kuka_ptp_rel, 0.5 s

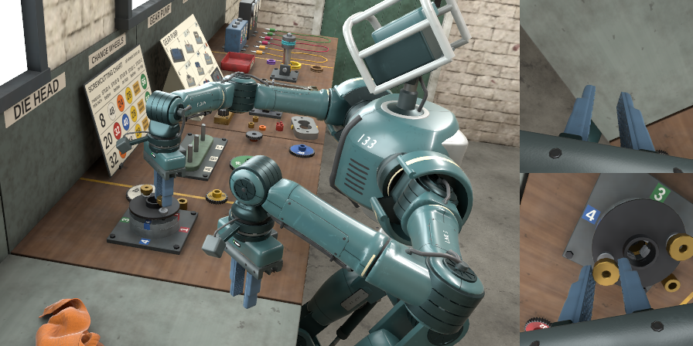R joints 94 7 -82 65 -90 99 -148, 532 -5 107, 0 1 -100, 45 -89 -1, 26. L joints 111 74 -92 109 -79 105 -113, 394 371 151, 1 1 -100, 52 -85 -1, 25. Torso joints 325. Base. Camera 511 1096 760, -15 -87 -47, -99 12 9

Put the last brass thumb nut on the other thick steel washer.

R: PTP_REL {A1 -0.38, A2 -0.12, A3 -0.26, A4 0.03, A5 -0.21, A6 -0.30, A7 -0.15}
R: GRIP(0.1)
